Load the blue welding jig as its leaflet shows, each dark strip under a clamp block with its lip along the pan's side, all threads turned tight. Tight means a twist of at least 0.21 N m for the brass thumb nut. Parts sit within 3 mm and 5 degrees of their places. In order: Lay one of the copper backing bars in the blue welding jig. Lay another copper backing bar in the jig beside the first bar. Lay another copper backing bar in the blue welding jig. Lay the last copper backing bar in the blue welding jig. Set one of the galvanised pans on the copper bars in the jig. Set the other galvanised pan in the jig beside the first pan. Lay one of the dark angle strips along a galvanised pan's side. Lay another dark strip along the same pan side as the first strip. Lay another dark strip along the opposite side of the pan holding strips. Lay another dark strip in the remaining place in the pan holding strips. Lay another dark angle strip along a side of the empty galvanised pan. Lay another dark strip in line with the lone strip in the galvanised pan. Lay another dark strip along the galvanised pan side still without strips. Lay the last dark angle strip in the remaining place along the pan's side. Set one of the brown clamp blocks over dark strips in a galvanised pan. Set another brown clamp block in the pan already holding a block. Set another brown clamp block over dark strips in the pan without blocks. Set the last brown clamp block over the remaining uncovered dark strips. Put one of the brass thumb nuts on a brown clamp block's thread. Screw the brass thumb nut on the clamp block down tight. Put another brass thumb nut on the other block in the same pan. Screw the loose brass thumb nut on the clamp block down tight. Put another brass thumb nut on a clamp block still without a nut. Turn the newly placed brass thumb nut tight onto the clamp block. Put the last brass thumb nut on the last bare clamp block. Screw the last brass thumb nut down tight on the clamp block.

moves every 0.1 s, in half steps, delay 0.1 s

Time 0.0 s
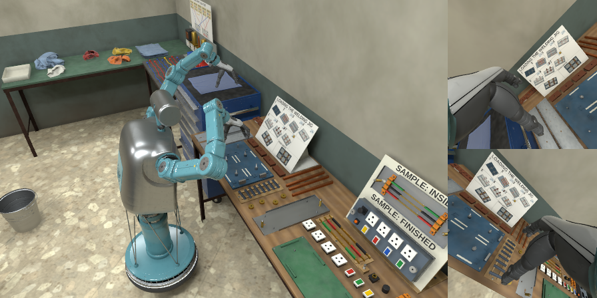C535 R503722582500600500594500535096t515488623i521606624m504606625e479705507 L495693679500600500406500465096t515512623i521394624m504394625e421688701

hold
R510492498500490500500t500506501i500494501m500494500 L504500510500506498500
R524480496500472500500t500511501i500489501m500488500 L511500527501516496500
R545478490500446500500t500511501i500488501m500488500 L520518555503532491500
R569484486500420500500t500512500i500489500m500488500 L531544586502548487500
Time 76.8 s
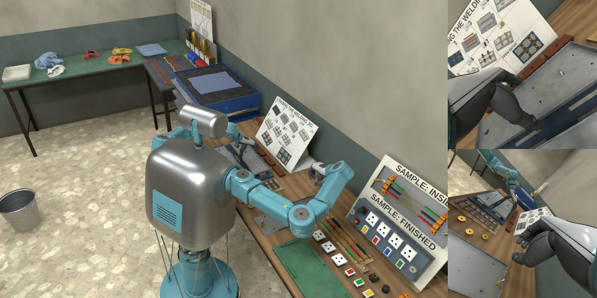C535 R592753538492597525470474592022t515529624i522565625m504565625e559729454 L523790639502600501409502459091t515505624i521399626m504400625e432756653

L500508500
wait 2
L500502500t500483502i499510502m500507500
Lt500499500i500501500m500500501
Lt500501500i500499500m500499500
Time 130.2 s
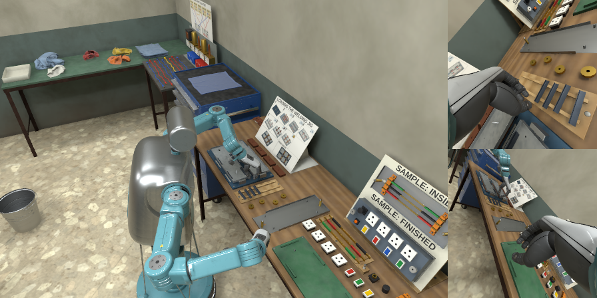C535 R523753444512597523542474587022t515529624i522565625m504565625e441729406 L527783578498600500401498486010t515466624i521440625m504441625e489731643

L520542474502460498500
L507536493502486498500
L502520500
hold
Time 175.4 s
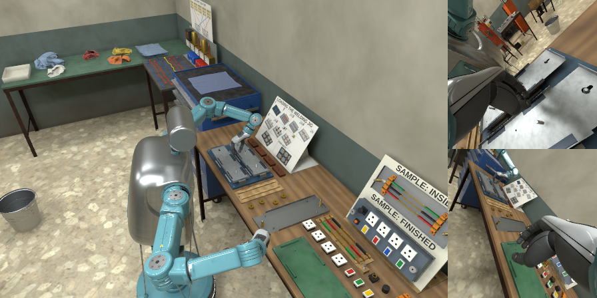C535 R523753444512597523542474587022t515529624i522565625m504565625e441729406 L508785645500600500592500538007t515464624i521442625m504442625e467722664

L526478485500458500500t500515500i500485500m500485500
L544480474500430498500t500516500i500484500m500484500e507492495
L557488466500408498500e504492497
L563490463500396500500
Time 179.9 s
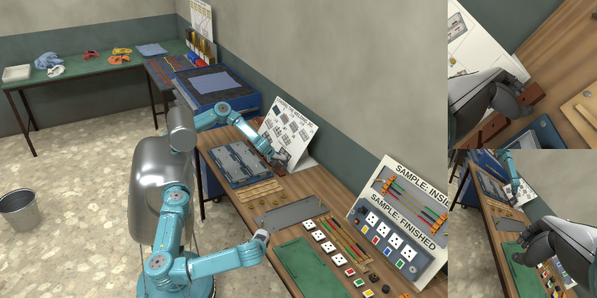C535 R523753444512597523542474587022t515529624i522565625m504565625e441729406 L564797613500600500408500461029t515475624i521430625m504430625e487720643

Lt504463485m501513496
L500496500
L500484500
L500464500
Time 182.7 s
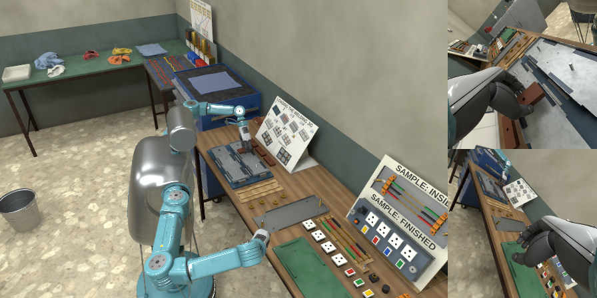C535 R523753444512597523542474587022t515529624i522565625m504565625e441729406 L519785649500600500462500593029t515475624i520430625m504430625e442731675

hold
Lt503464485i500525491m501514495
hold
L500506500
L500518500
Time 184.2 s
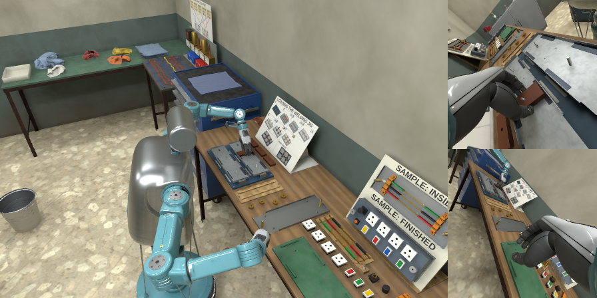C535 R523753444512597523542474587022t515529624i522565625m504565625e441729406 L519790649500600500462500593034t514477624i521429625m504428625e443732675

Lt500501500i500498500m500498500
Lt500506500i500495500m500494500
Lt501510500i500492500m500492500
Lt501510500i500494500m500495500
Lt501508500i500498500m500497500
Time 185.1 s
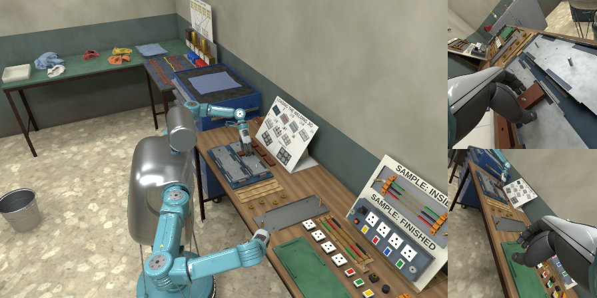C535 R523753444512597523542474587022t515529624i522565625m504565625e441729406 L519787649500600499459501591051t515487624i521422625m504420625e442731675

L563470477502418500500e498482500
L570484472500408500500t500499500m500501500e510480496
L568490472500412498500
L565496475500418498500
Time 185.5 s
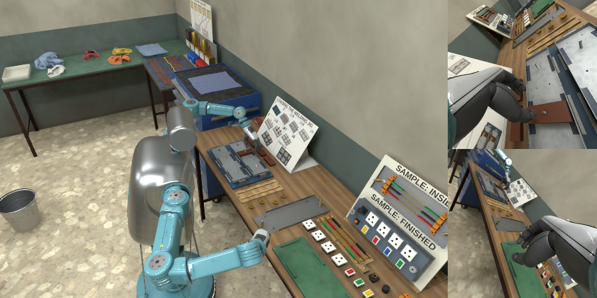C535 R523753444512597523542474587022t515529624i522565625m504565625e441728406 L532781645499600500417499556049t515485624i521422625m504421625e444727674

L565502477500418498500
L565506477502418498500
L565514477502416500500
L565530475502416500500
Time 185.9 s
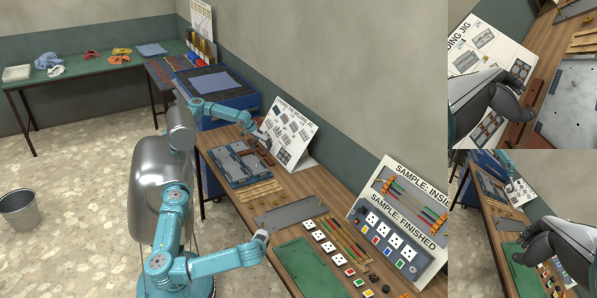C535 R523753444512597523542474587022t515529624i522565625m504565625e441728406 L545782640500600500400500500048t515485624i521422625m504422625e457725669

L552544481502432498500
L529548489502462498500
L508536499
L500518500
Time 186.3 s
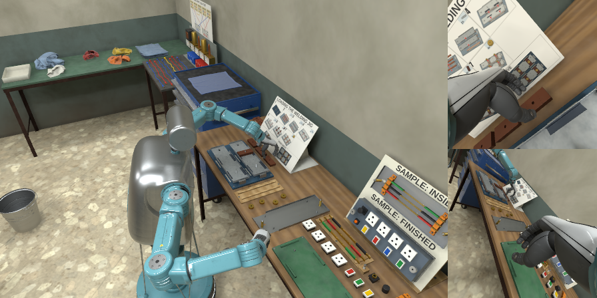C535 R523753444512597523542474587022t515529624i522565625m504565625e441728406 L554790637500600500408500461048t515485624i521422625m504422625e468728663

L500506500500500500500
L500502498
hold
L500502500
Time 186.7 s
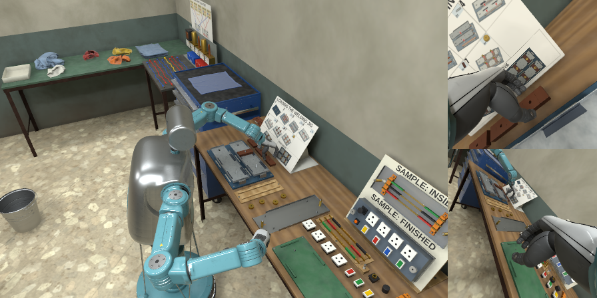C535 R523753444512597523542474587022t515529624i522565625m504565625e441728406 L554791637500600500408500461048t515485624i521422625m504422625e468729663

L500512500
L502524500
L502528500
L500524502
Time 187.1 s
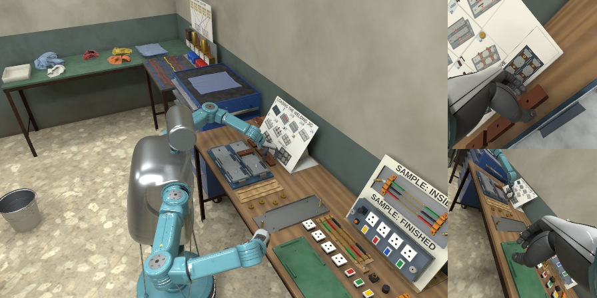C535 R523753444512597523542474587022t515529624i522565625m504565625e441728406 L554795637500600500408500461048t515485624i521422625m504422625e469730663

L498516502
hold
hold
Lt500497500i500503500m500503500
Lt500495500i500505500m500505500
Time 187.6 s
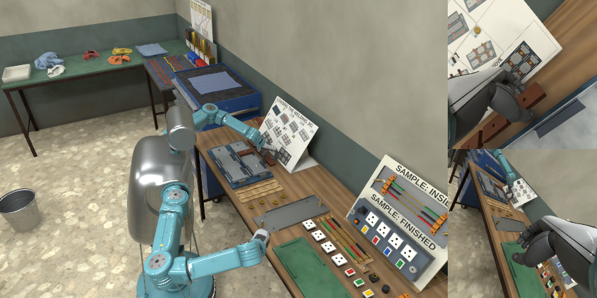C535 R523753444512597523542474587022t515529624i522565625m504565625e441728406 L554797637500600500408500461047t515485624i521422625m504422625e469731663

Li500505500m500505500
Lt500496500i500505500m500505500
Lt500496500i500505500m500505500
Lt500496500i500505500m500505500
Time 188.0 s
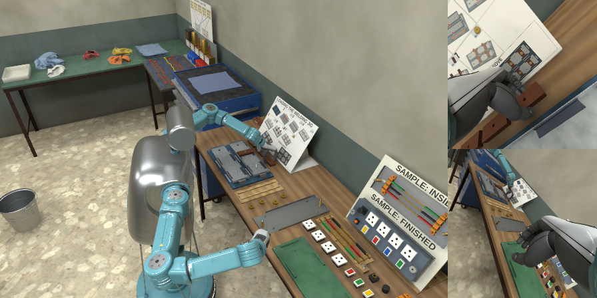C535 R523753444512597523542474587022t515529624i522565625m504565625e441728406 L554797637500600500408500461035t516479624i521429626m505429625e469731663

Lt500496500i500506500m500505500
Lt500494499i500505499m500502499
Lt501479494i499513496m500506497
Lt503465488i499521493m500510496
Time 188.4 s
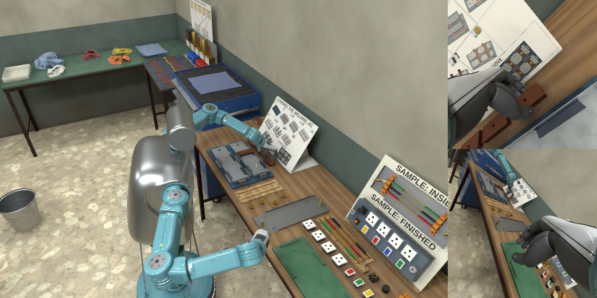C535 R523753444512597523542474587022t515529624i522565625m504565625e441728406 L554797637500600500408500461031t515478624i521432625m504431625e469731663

Lt504463485i499523491m500512495
Lt504463485i499525490m500514495
hold
L500496500
L500492500
L502474500
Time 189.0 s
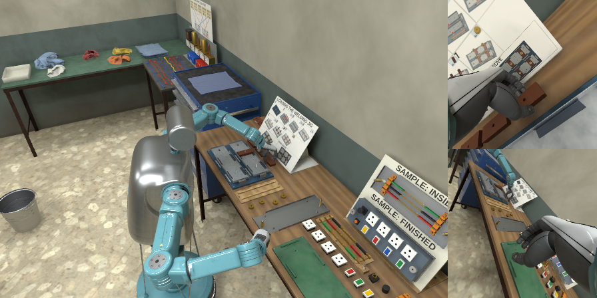C535 R523753444512597523542474587022t515529624i522565625m504565625e441728406 L554797637500600500408500461029t515476624i521432625m504431625e469731663

L500454498500502500500
L493430493500512500500
L485416486500528500500e474462517
L473428474500556500500
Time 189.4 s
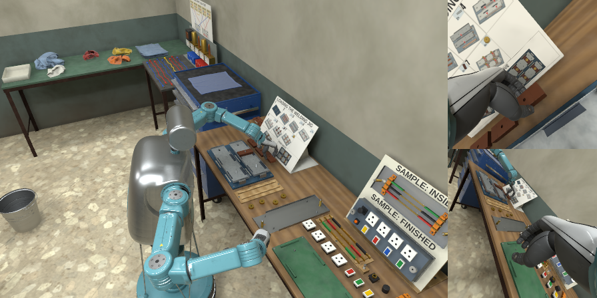C535 R523753444512597523542474587022t515529624i522565625m504565625e441728406 L553786636500600500406500466029t515476624i521432625m504431625e466726665

L461454464500582502500
L454474459500596502500
L452490457500598500500
L454500457500598500500
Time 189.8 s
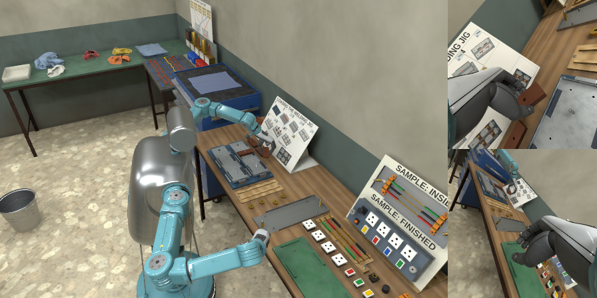C535 R523753444512597523542474587022t515529624i522565625m504565625e441729406 L545777628500600501403499524029t515476624i521432625m504431625e457725669

L454506457498598500500
L456510459498596502500e515512493
L461514462498586500500e521508490
L473522472498560500500e521514490
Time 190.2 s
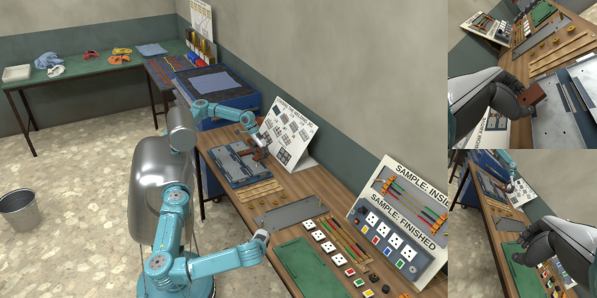C535 R523753444512597523542474587022t515529624i522565625m504565625e441729406 L536778620500600501441499581029t515476624i521432625m504431625e459728669

L483528485500534502500
L493520495500514502500
L498508498
hold
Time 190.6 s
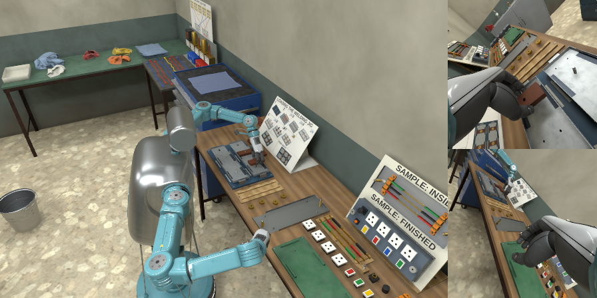C535 R523753444512597523542474587022t515529624i522565625m504565625e441729406 L533782617500600501460499592029t515476624i521432625m504431625e461730668

hold
L502506500498502500500
L502512500
L502514500
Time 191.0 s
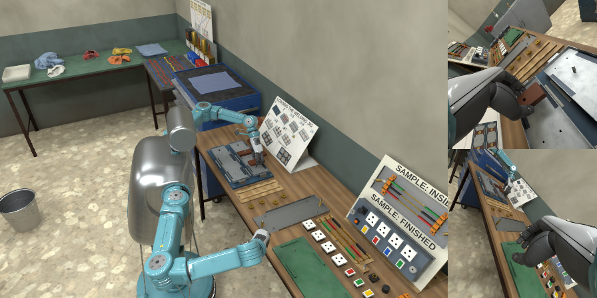C535 R523753444512597523542474587022t515529624i522565625m504565625e441729406 L533784617500600500461500592029t515476624i521432625m504431625e461731668

L500512500
hold
hold
L500500500
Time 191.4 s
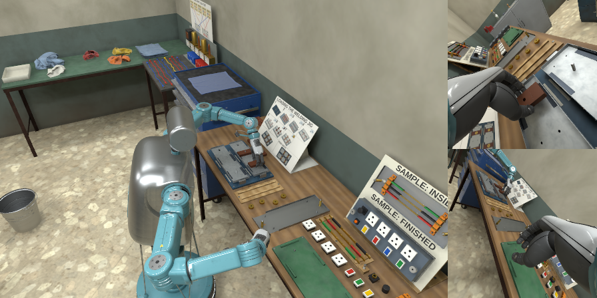C535 R523753444512597523542474587022t515529624i522565625m504565625e441729406 L533785617500600500461500592029t515476624i521432625m504431625e461732668

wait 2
L500512500
L500522500
L500524500
L500518500
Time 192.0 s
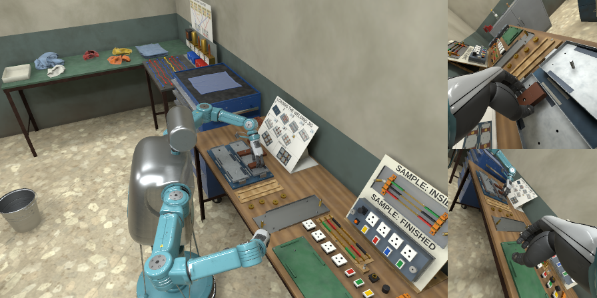C535 R523753444512597523542474587022t515529624i522565625m504565625e441729406 L533789617500600500461500592029t515476624i521432625m504431625e461733668

L500510500
L500504500
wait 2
Lt502480495i499513497m500507498
Lt500499500i500500501m500501500
Lt500501500i500499500m500499500
Lt500501500i500499500m500498500
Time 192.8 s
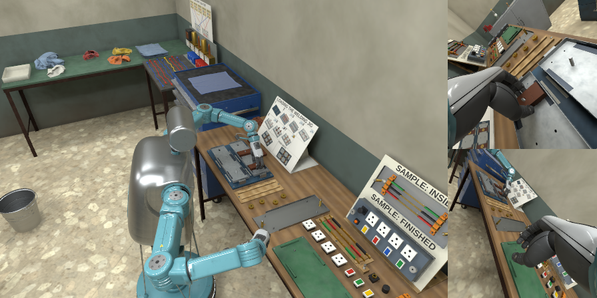C535 R523753444512597523542474587022t515529624i522565625m504565625e441729406 L533790617500600500461500592032t515478624i521431626m504431625e461734668

Lt500501499i500498499
Lt500502500i500498500m500497500
Lt500508500i500491500m500492500
Lt500507500i500491500
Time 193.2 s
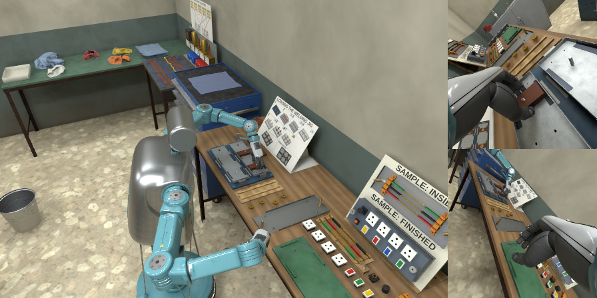C535 R523753444512597523542474587022t515529624i522565625m504565625e441729406 L533790617500600500461500592037t515480624i521428625m504428625e461734668

Lt500504500i500491500m500496500
Li500497500
L501488504500496500500t500499500i500501500
L501464508500492500500
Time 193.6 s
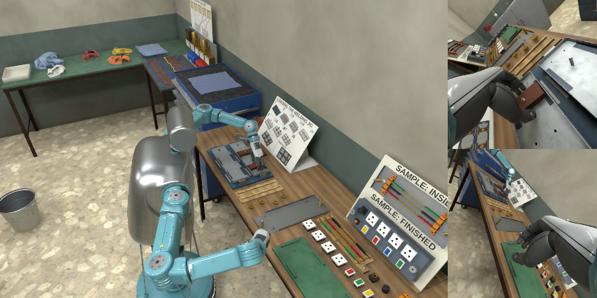C535 R523753444512597523542474587022t515529624i522565625m504565625e441729406 L533790617500600500461500592050t515486624i521419626m504422625e461733668

L508452533500468500500i500502500
L518460568500428502500e451472523
L523476598500400502500e443472524
L526484607500392500500
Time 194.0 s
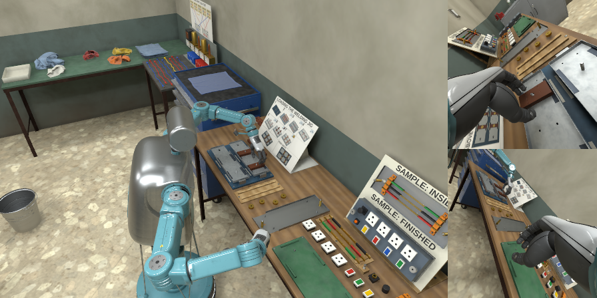C535 R523753444512597523542474587022t515529624i522565625m504565625e441729406 L535782627499600500431499572048t515485624i521421626m504422625e453728672

L528494607500390498500
L528504607502388498500
L525518601502394500500
L524534591502404500500
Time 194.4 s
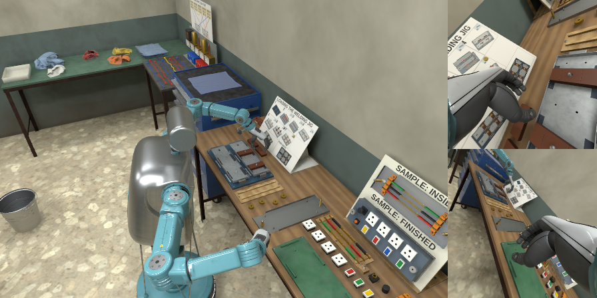C535 R523753444512597523542474587022t515529624i522565625m504565625e441729406 L541781649500600500400500501048t515485624i521422626m504422625e448728673

L517546566502430500500
L510548533502464500500
L502538512502488500500
hold
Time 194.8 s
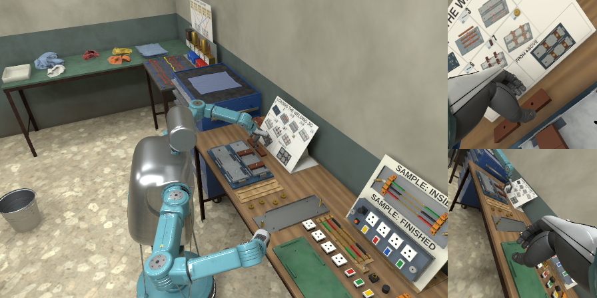C535 R523753444512597523542474587022t515529624i522565625m504565625e441729406 L544790661500600500408500461048t515485624i521422626m504422625e452730672

hold
hold
L500514498e502498500
L502526498e508500497
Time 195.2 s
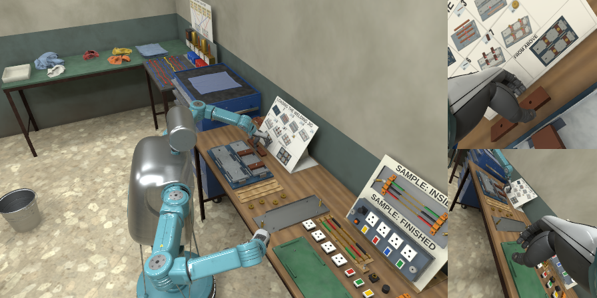C535 R523753444512597523542474587022t515529624i522565625m504565625e441729406 L544791661500600500408500460048t515485624i521422626m504422625e452730672

L502530500
L500526500
L498518500
hold
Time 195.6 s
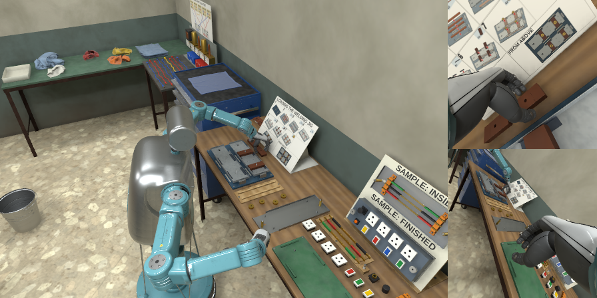C535 R523753444512597523542474587022t515529624i522565625m504565625e441728406 L544797661500600500408500461048t515485624i521422626m504422625e453732672

hold
hold
Lt500495500i500505500m500505500
hold
Li500505500m500505500
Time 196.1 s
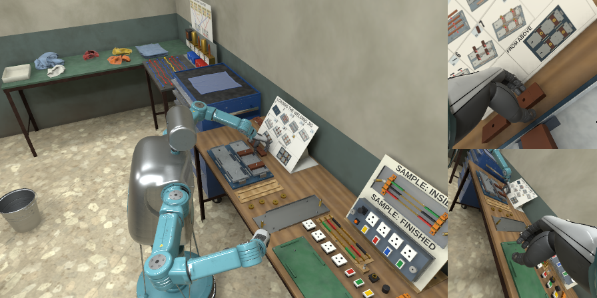C535 R523753444512597523542474587022t515529624i522565625m504565625e441728406 L544797661500600500408500461043t515483624i521424626m504425625e453732672

Lt500496500i500506500m500505500
Li500505500m500505500
Lt500497500i500506500m500505500
Lt500501500i500501500m500501500
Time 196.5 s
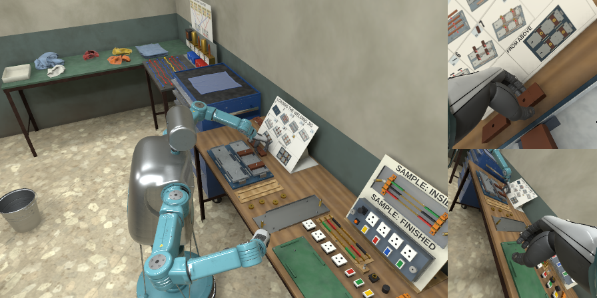C535 R523753444512597523542474587022t515529624i522565625m504565625e441728406 L544797661500600500408500461034t515479624i521430626m504430626e453732672

Lt501486497i499509497m500504498
Lt503471491i499517494m500508496
Lt504462486i499524491m501512495
hold
Li499524491m501512496
L500498500
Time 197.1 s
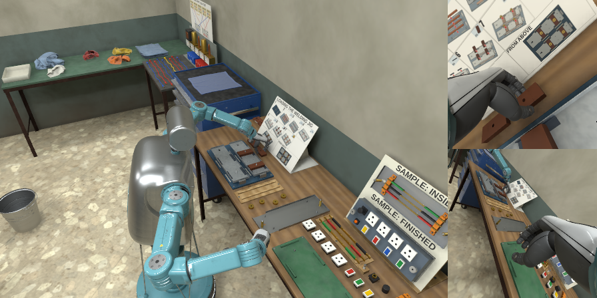C535 R523753444512597523542474587022t515529624i522565625m504565625e441728406 L544797661500600500408500461030t515477624i521432625m504432625e453732672

L500496500t503464486
L500484500
L500464500
L489442494500510500500
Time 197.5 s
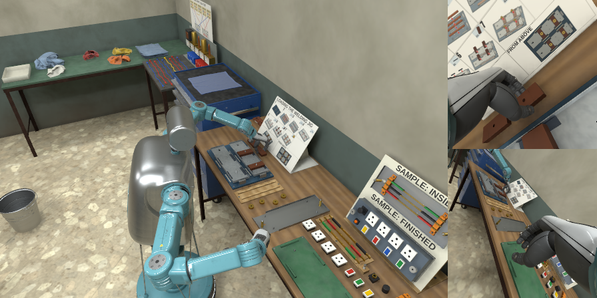C535 R523753444512597523542474587022t515529624i522565625m504565625e441728406 L544795661500600500408500461029t515477624i519432625m504432625e452731672

L467424485500528500500
L439428474500550500500
L412446462500574500500
L395468453500590502500
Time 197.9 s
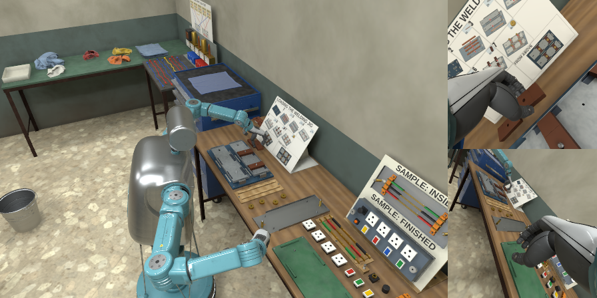C535 R523753444512597523542474587022t515529624i522565625m504565625e441728406 L535781657500600501401500486029t515477624i519432625m504432625e438729676

L388478450500596502500
L386486449498596500500
L386496449498596502500
L388506450498596502500
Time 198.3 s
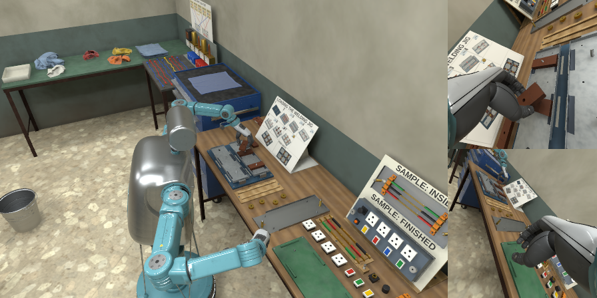C535 R523753444512597523542474587022t515529624i522565625m504565625e441728406 L511777646501600501414500551029t515477624i519432625m504432625e421731677

L392510451498592502500e462512494
L414516460498572502500e475512496
L449526476498544502500e489508496
L478526490498520502500e498502498
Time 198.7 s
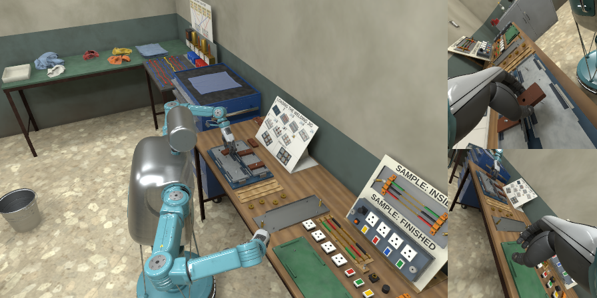C535 R523753444512597523543474587022t515529624i522565625m504565625e441729406 L492780637501600501455500589029t515477624i519432625m504432625e414733676

Le502500498
hold
L500500500
hold
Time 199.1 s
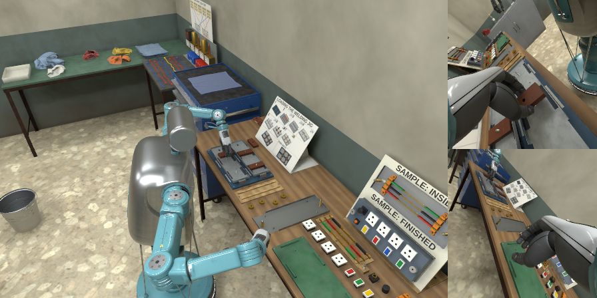C535 R523753444512597523542474587022t515529624i522565625m504565625e441729406 L490782636500600500460500592029t515477624i519432625m504432625e415733676

L500502500500502500500
L500506500500504500500
L500512500500506502500
L500514500
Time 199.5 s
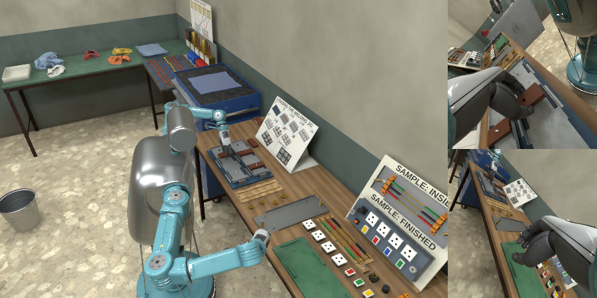C535 R523753444512597523542474587022t515529624i522565625m504565625e441729406 L490784636500600500462500593029t515477624i519432625m504432625e416733676

L500512500
hold
hold
hold
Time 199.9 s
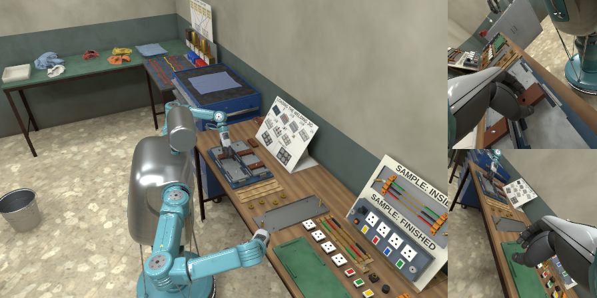C535 R523753444512597523542474587022t515529624i522565625m504565625e441729406 L490785636499600500463499593029t515477624i519432625m504432625e416733676

L500512500
L500522500
L500524500
L500518500
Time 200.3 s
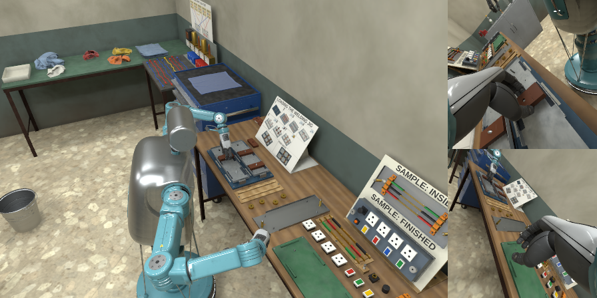C535 R523753444512597523542474587022t515529624i522565625m504565625e441729406 L490789637499600500463499593029t515477624i519432625m504432625e416733676

L500510500
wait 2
L500502500t501481495i501513497m500506498
Lt500501500i500501500m500501500
Li500499500m500499500
